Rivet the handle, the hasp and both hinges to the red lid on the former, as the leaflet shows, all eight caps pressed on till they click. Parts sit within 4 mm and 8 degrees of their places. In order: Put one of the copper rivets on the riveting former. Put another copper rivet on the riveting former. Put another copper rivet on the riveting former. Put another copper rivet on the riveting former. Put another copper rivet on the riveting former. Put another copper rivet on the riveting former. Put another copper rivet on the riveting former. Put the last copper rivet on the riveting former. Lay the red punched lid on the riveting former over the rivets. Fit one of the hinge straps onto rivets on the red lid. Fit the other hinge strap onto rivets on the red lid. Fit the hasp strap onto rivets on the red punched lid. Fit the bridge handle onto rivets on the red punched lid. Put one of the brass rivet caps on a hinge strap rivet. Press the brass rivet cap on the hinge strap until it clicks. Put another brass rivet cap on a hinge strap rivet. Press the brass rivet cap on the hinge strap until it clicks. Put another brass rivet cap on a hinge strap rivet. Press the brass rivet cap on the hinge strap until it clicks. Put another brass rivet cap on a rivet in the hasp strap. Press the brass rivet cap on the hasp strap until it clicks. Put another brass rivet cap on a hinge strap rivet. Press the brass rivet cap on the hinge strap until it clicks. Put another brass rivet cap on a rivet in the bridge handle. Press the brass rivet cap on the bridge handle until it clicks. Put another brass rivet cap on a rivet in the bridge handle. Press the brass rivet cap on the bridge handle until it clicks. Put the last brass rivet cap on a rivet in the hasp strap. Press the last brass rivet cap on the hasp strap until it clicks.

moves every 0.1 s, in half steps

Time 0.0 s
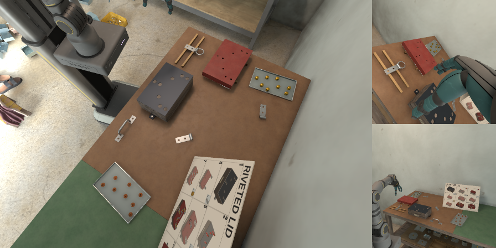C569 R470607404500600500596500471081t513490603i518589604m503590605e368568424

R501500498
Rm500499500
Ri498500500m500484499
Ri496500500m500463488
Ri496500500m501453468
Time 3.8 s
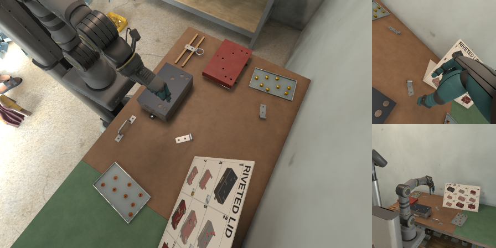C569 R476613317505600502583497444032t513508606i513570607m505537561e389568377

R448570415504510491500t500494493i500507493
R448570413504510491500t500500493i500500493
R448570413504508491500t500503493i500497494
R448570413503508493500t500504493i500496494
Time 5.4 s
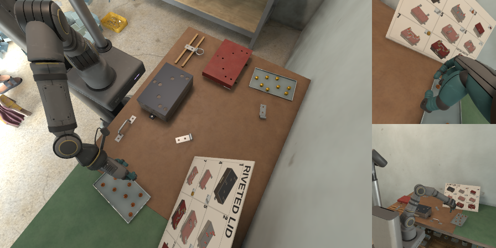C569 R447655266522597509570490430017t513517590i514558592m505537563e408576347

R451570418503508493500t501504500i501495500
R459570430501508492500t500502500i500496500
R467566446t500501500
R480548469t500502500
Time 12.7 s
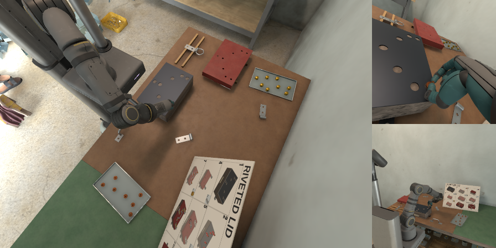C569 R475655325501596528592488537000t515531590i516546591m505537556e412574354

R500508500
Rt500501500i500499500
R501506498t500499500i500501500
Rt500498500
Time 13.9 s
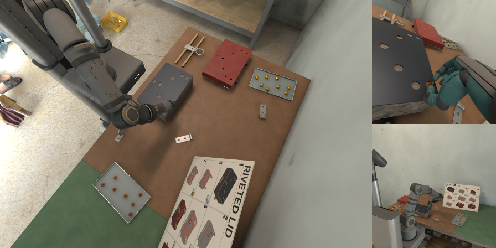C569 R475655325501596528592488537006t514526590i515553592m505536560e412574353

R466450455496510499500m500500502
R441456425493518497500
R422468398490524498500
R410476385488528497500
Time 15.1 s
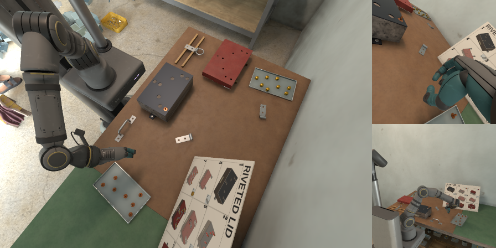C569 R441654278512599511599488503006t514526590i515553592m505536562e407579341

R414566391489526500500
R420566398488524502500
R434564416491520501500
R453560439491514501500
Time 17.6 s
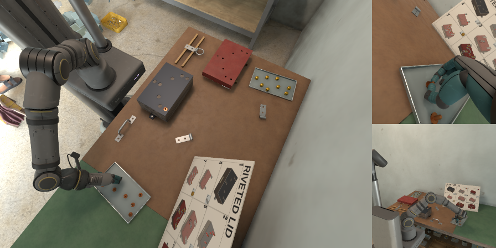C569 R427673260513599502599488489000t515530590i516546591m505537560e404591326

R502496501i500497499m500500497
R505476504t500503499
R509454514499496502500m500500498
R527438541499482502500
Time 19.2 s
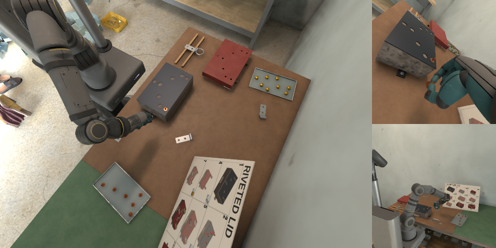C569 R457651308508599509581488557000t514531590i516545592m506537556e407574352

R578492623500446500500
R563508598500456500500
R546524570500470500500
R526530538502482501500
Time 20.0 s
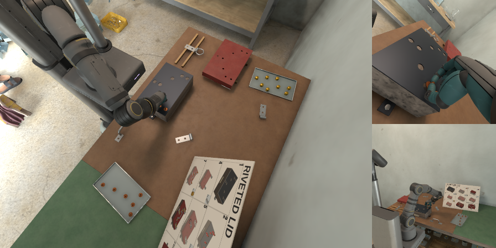C569 R470654329504599512559488580000t514531590i516545592m506537556e412574354

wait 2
R499500497
R499502497
R499504497
R498506499
R498508499
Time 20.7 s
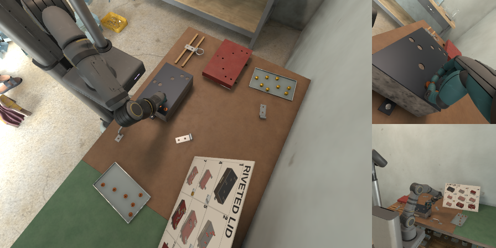C569 R470655329504599512559488580000t514531590i516545592m506537556e412574354

Ri500498499
R501506498t500501500i500499500
R501504498t500499500i500501500
Rt500498500i500501500
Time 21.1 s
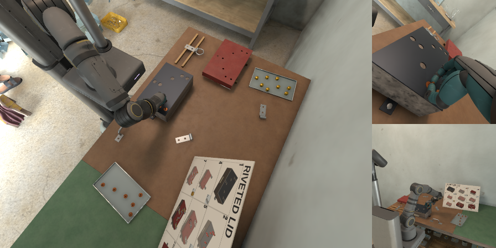C569 R470656329504599512559488580000t514530590i515546592m506537556e412574354

R500502500t500498500i500502500
Rt500497500i500503500
Rt500496500i499504500
Rt500498500i499505499m500500503
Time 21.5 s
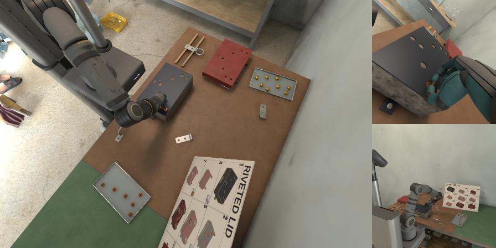C569 R470656329504599512559488580003t514527590i515549592m506537556e412574353

Rm500500504
R501496498i500502500m500500505
R499476491500504500500
R494454476500510500500
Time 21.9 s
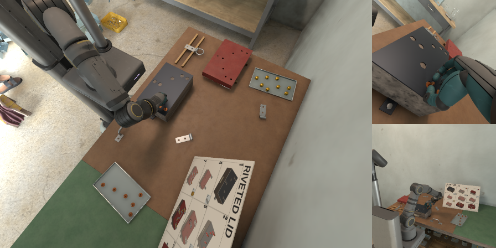C569 R470656329504599512559488580006t514526590i515553592m506536561e412574354

R486450438500526500500
R478456399500542500500m500500501e494502489
R471470366500554500500
R467480349500562500500
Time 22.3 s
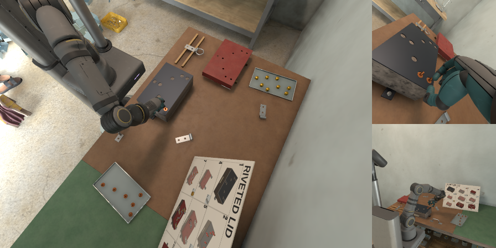C569 R467649318506599511572488569006t514526590i515553592m506536562e410574353

R463488342498566499500
R462498341498566499500
R462510341498566499500
R463520342498566499500
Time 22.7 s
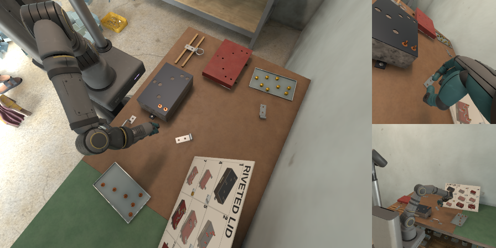C569 R463648294509599508590488542006t514526590i515553592m506536562e411578345

R465534344498566499500
R466544347498566499500
R465554349498564499500
R466562351498562499500
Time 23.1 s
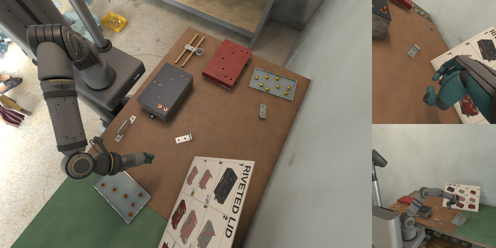C569 R459652274511599505598488514006t514526590i515553592m506536562e412585335

R469566355498562499500
R471568362498558499500
R476568387498548499500
R481562417498536499500
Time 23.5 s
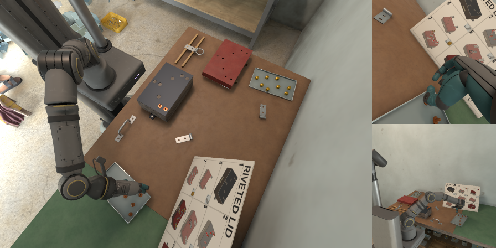C569 R454663250512599501597488480006t514526590i515553592m506536562e412595325

R489546451
hold
hold
R501504498
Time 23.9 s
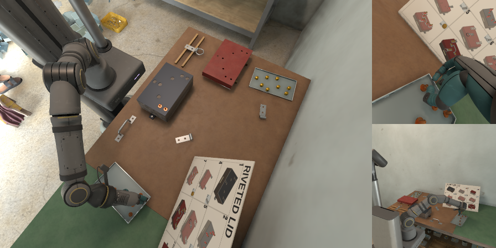C569 R452669244513599500595488472006t514526590i515553592m506536562e412600322

hold
hold
hold
hold
Re507500503
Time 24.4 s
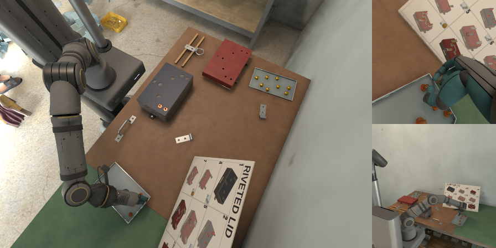C569 R452669244513599499595488471006t514526590i515553592m506536562e412600322

R502498501
hold
hold
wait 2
R499508502
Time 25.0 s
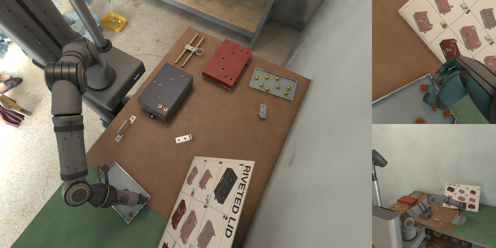C569 R453669244513599500595488472006t514526590i515553592m506536562e413600322

R499516502
R501524503
R502524501t500502500i500497500
R502520501t500504500i500495500
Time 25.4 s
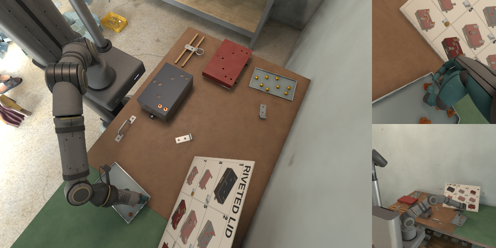C569 R453671244513599499595488472005t514526590i515552592m506536562e413601322

Ri500495500
R500506500t501503500i501495500
Rt501502500i501495500
Rt500503500i501495499
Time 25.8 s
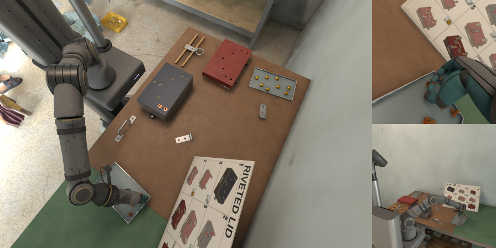C569 R453673244513599500595488472000t515530590i516547592m506536562e413601321

Rt500500499i500499499
Rt500501498i500498498m500500498
Rm500500497
Rt500503499i500496499
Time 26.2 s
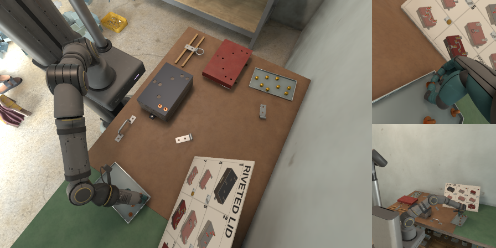C569 R453673244513599499595488472000t515530590i516545591m506536561e413601321

Rm500500497
R502494501m500500497
R502474507500498500500t501503499
R503450519500494500500m500500498
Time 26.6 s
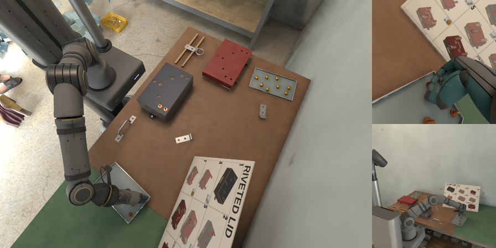C569 R453673244513599499595488471000t514530590i516545592m506537558e413601322

R509434553500482500500
R515428588502466501500
R521430620502454501500
R524432636502448501500
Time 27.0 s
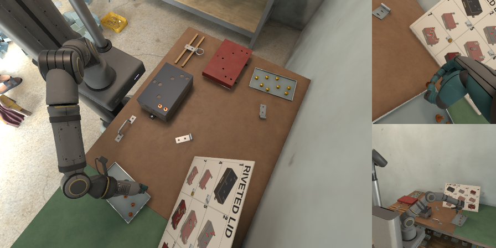C569 R454663254513599501598488484000t515530590i516545592m506537556e413592328

R526434646502446501500
R526438648502444501500
R526444652502444501500
R527452655502442501500
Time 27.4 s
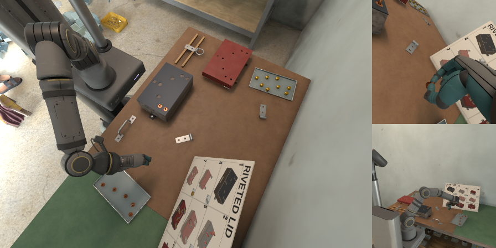C569 R457654273512599504599488507000t515530590i516545592m506537556e411581339

R528460657502442501500
R528468657502440501500
R528478659502440501500
R528488659502440501500
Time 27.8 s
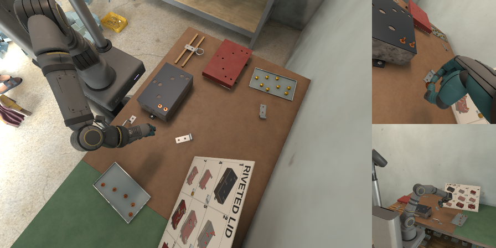C569 R461648299510599507591488539000t515530590i516545592m506537556e408575350

R529498662502440501500
R529504662502440501500
R528510659502440501500
R527514650502442501500
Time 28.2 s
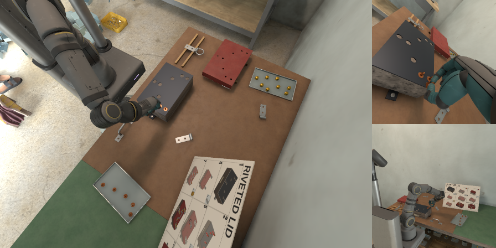C569 R465648320508599510578488562000t515530590i516545592m506537556e406571358

R521526622502452501500
R516536586502466501500
R509536549
R504528523
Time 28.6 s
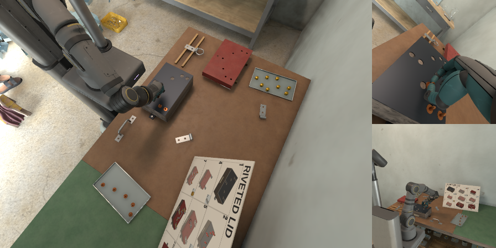C569 R468652339504599512560488579000t515530590i516545592m506537556e406570361

hold
hold
hold
hold
hold
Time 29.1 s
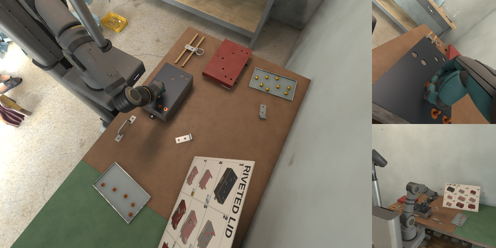C569 R468654340504599512559488580000t515530590i516545592m506537556e407571361

hold
R499500497
R500500496
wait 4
R500500500
R501502503
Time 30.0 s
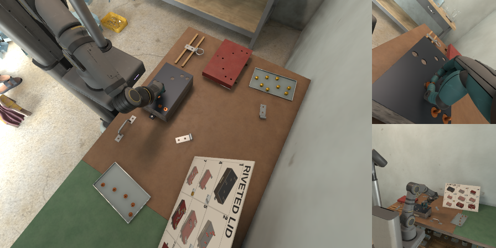C569 R468654340504599512559488580000t515530590i516545592m506537556e407571360

R501504503
R501506503
R500506500
R500508500t500502499i500498498
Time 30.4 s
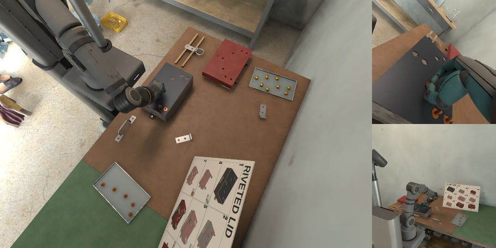C569 R468655340504599512559488580000t515530590i516545592m506537556e407571360

Rt500501500i500499500
R501506498t500499500i500501500
Rt500498500i500501500
Rt500498500i500502500
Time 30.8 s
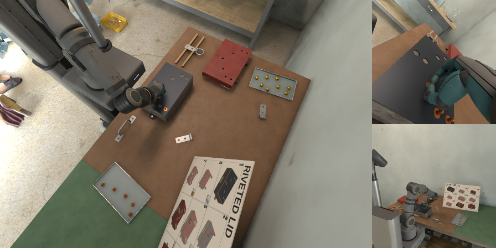C569 R468656340504599512559488580000t515529590i516546592m506537556e408571360

Rt500497500i499503500
Rt500496500i499506500m500500501
Rt500498500i499506499m500500503
Rm500500505
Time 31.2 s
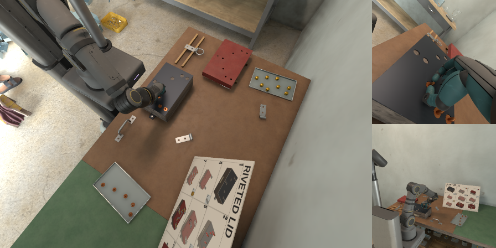C569 R468656340504599512559488580006t515525590i515551592m506536557e408571360

R499496497t500501500
R496476494500502500500m499500503
R491454484500506500500
R478442453502524501500m500500501
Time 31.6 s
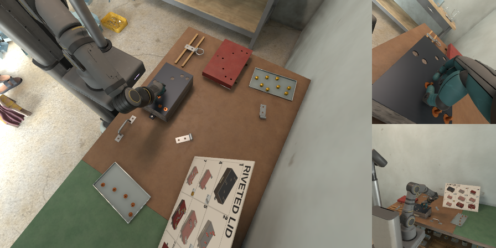C569 R468655340504599512560488579006t515526590i515553592m505536561e407571361

R461440418506544502500
R448446387507562503500
R439452371509570504500
R435458365509574506500
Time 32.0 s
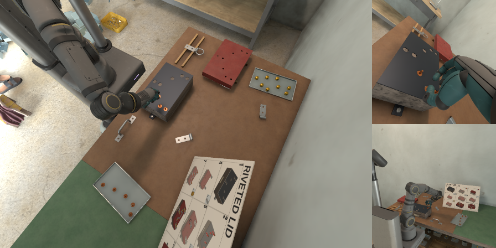C569 R462645326506599513578487561006t515526590i515553592m505536562e403570361

R434464362509576506500
R434474362509576506500
R433486360509576504500
R433500360509576504500
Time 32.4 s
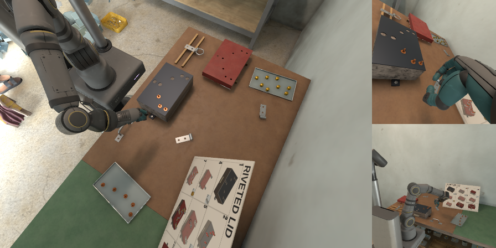C569 R453641308509598515594487531006t515526590i515553592m506536562e401570358

R433514360510576502500
R434530362509576499500e512522449
R435544365507576498500
R435558369507574498500
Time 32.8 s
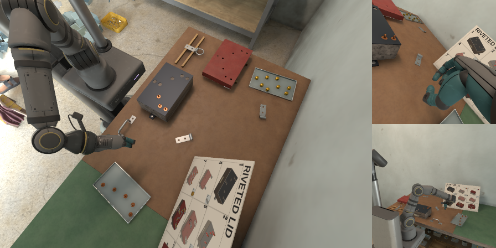C569 R443644285515598516598487487006t515526590i515553592m506536562e403573350

R438566373507572498500
R440576375508570497500
R441580378506568496500
R442580380506566496500
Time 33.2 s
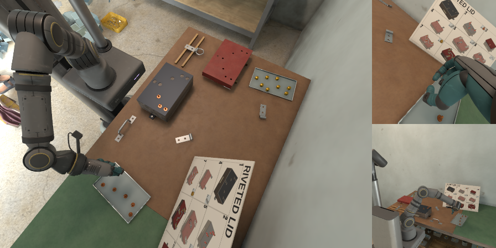C569 R434654266522597514587487452006t515526590i515553592m506536562e405579340

R446580386505564498500
R456576410505552498500
R470568434503538499500
R482548463
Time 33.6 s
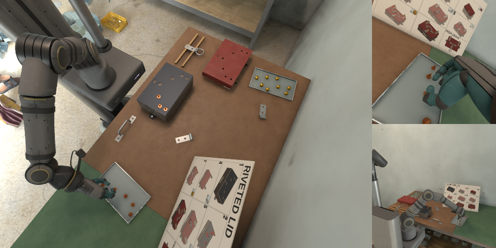C569 R427665251526596510570488429006t515526590i515553592m506536562e405587330

R492528482
hold
hold
hold
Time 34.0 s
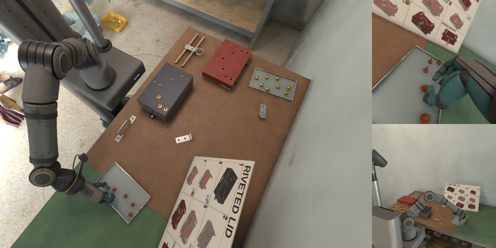C569 R426668248527596509567488426006t515526590i515553592m506536562e405589329

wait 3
R502500501
hold
hold
R504508501
R507516505
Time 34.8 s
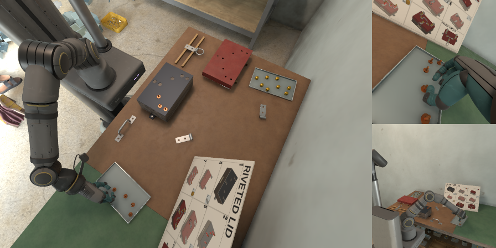C569 R427669249527596509567488426006t515526590i515553592m506536562e405588329

R507524505502502501500
R507524505t500502500i500497500
R505520504t500504500i501495500
R503512503500500500500
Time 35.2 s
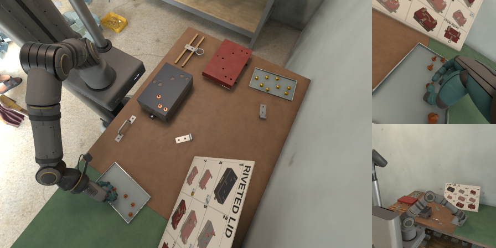C569 R427672249527596509566489426003t515528590i515551592m506536562e405589328

Rt500503500i501495500
Rt500502500i500495500
Rt500503500i500495500
Rt500499500i500499500
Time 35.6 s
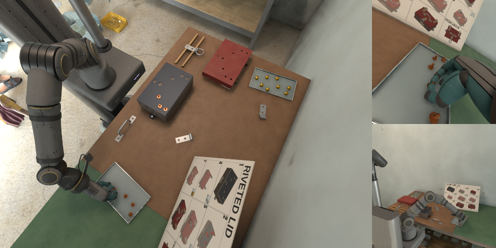C569 R427673250527596509566488426000t515530591i515546592m506536562e405589328

Rt500501498i500498498m500500499
Ri501498498m500500497
Rt501504498i501497498
Rm500500497
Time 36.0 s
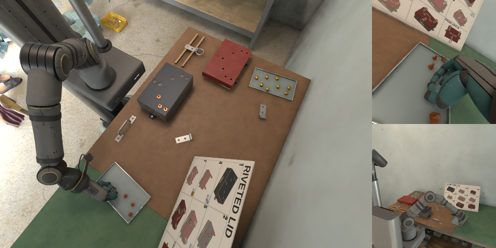C569 R427673250527596509566488426000t515530590i516545591m506536559e405589328

R502496501m500500497
R503476503
R508454514500494500500t500503499m500500498
R519440544500478500500m500501499
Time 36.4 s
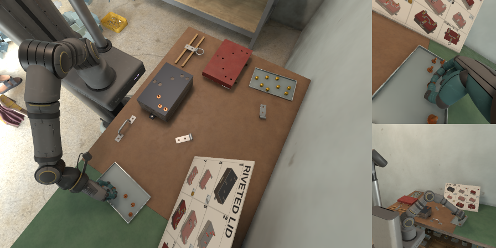C569 R428670250527596509567488427000t515531590i516545591m506536556e405588329

R532436577500458500500
R543440605500442500500
R551442621500434500500e504458555
R555444629502430501500
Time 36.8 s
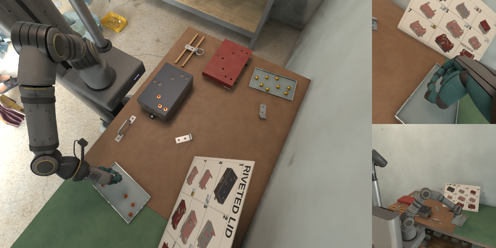C569 R434661265523596515584488447000t514531590i516545591m506537556e405582336

R556446632502428501500
R555448633502428501500
R557452634502426501500
R558456637502426501500
